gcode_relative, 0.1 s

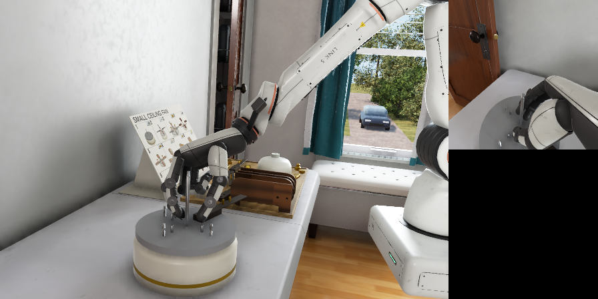R 604 144 126, 5 50 -86, 100 -9 1, 25, tips 21 43 176, 34 91 178, 9 89 177, -14 57 94, -30 56 85. Base. Camera 472 887 432, 9 -97 -23, -99 -11 5

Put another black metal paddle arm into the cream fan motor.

G91 G1 X1.0 Y-0.1 Z-0.1
